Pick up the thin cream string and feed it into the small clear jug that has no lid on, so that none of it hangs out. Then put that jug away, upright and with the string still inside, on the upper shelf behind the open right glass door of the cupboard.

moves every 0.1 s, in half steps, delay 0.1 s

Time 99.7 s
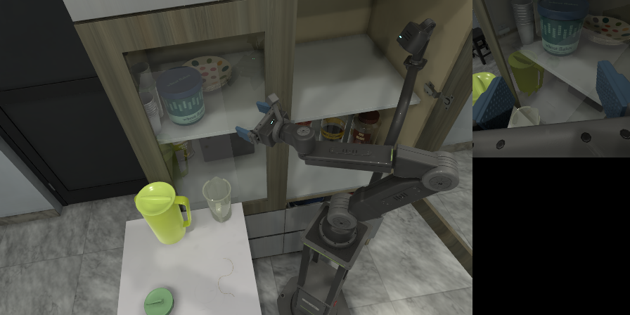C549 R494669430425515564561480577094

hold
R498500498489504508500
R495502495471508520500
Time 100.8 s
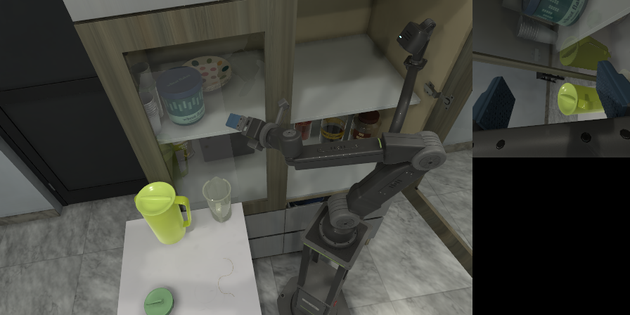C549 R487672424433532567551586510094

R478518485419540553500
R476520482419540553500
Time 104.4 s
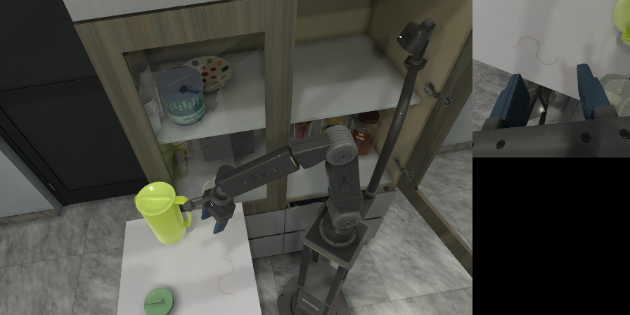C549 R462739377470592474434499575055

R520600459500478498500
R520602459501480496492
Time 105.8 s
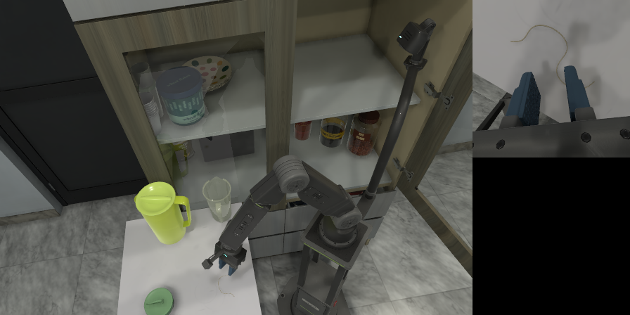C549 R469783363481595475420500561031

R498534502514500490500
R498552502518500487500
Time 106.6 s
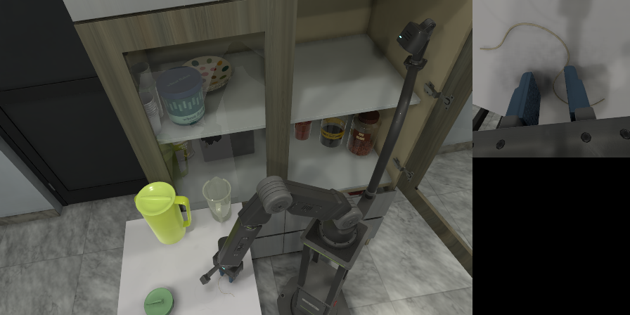C549 R468800363493599491420500561031

R500504500500500500469
R500504500
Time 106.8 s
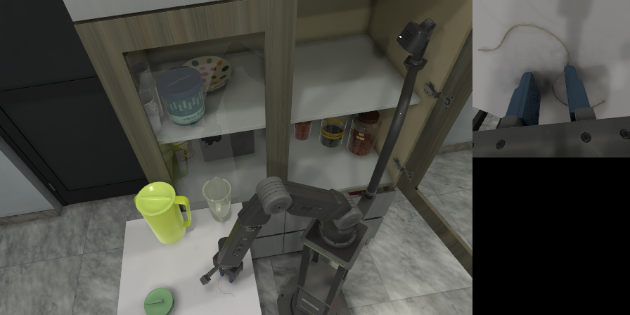C549 R468800363493599491420500561031

R500504500
hold
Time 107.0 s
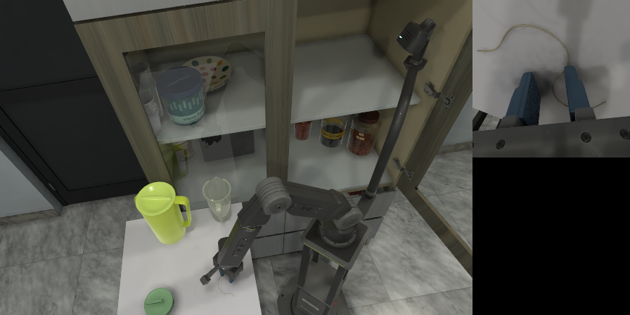C549 R468800363493599491420500561030

hold
hold
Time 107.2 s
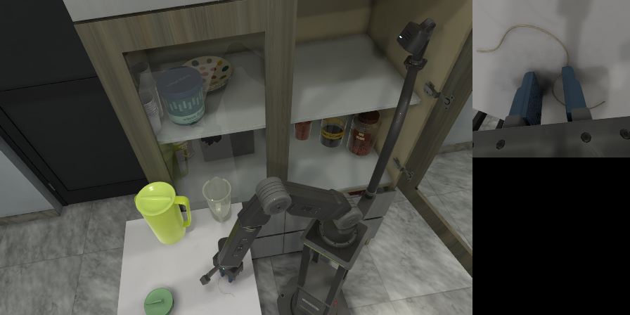C549 R468800363493599491420500560016

hold
hold
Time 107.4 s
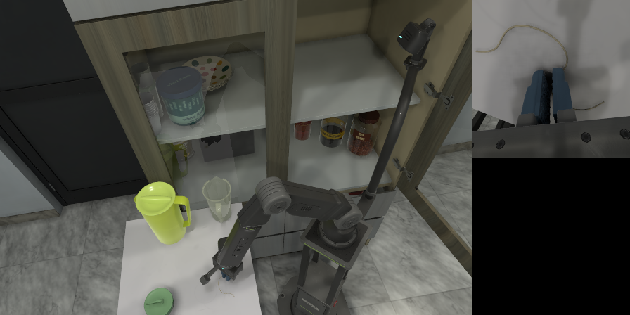C549 R468800363493599491420500560001

hold
R498500500
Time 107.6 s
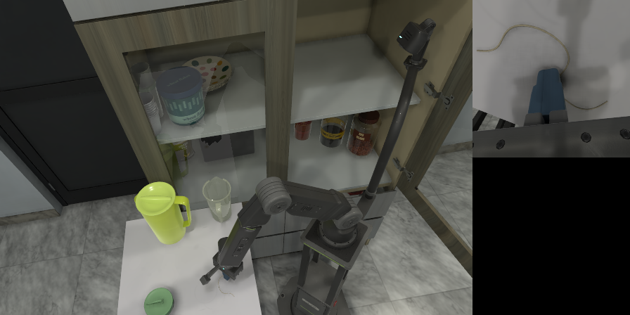C549 R468800363493599491420500561000

hold
hold
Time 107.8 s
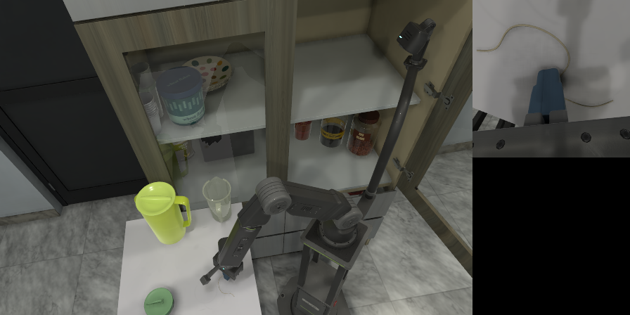C549 R468800363493599491420500560000

hold
hold
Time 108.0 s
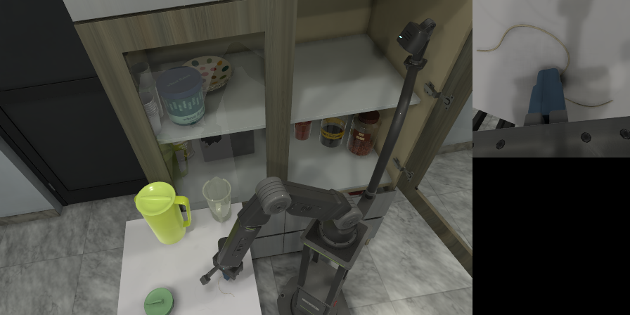C549 R468800363493599491420500561000

hold
R500502500
hold
R500498500
R500480498497500504500
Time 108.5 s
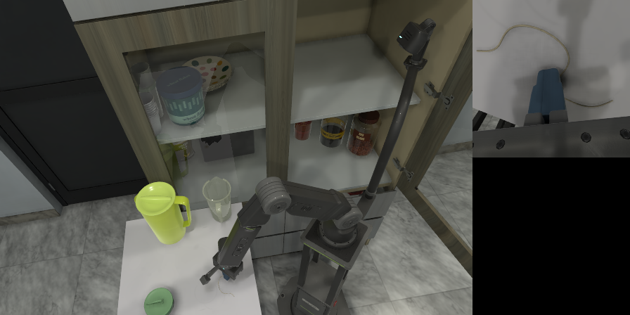C549 R468800363493599491420500561000

R500456498493502507500
R497426506493508509500
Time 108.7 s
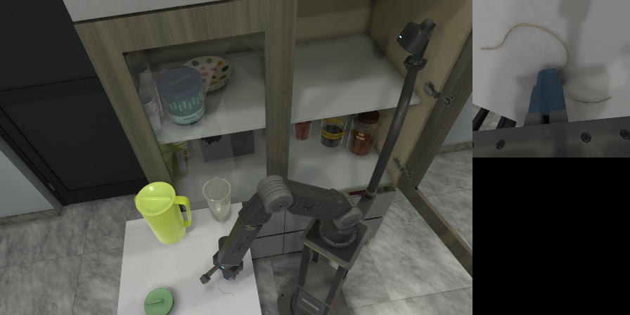C549 R468796363491599489421500561000

R496406516493514509500
R496398524493522507500
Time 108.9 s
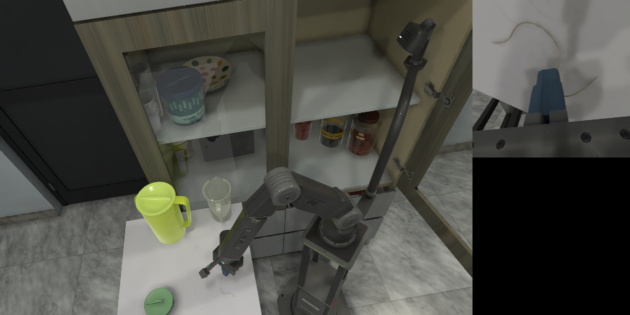C549 R468786364487598487424498565000

R498398530495526507500
R497396534497530508500
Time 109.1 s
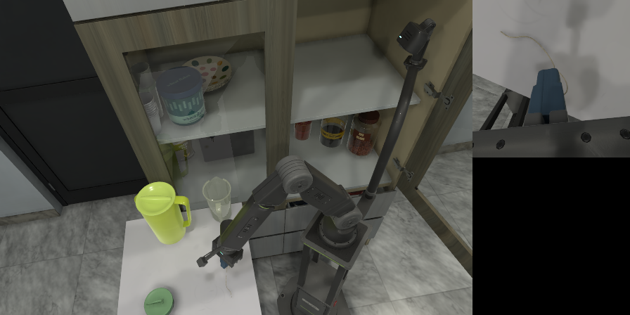C549 R467775367483597486430498572000

R497396534497530506500
R495396534497530506500
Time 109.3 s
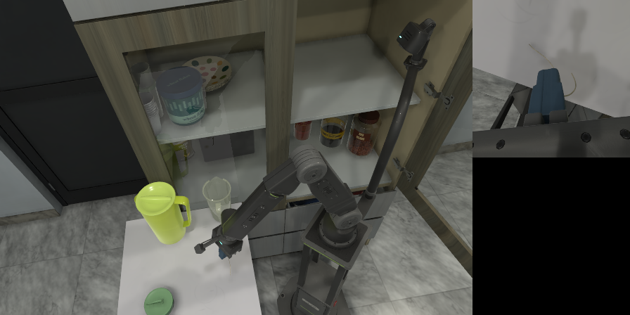C549 R467764371479597487439497579000

R495396534497530508500
R495396532497530508500
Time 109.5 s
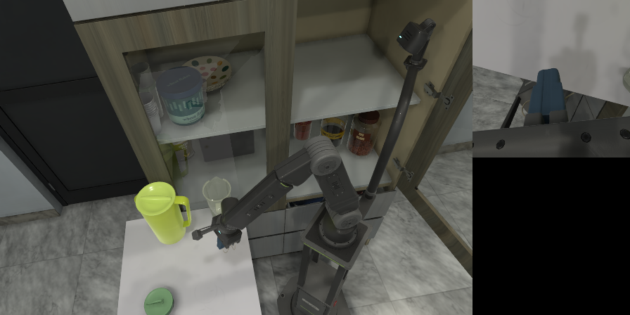C549 R467753375475596488448497585000

R495396534497528508500
R496398538497528508500
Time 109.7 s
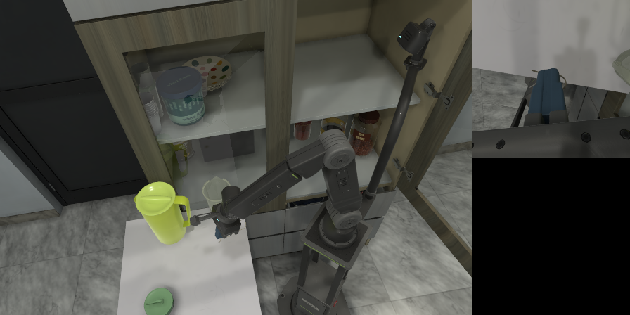C549 R466742378471595490457497590000

R495400546497530508500
R495408558497528506500
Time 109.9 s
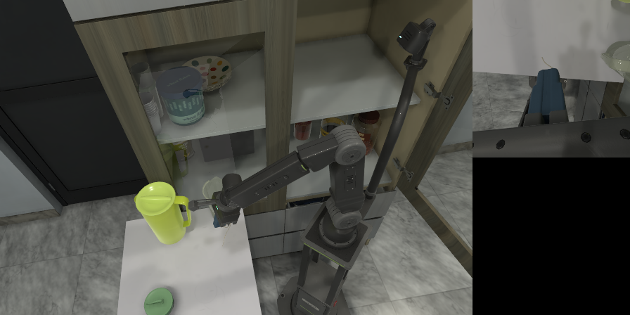C549 R466731383467594492467497594000

R493420572497526506500
R493438586497524506500
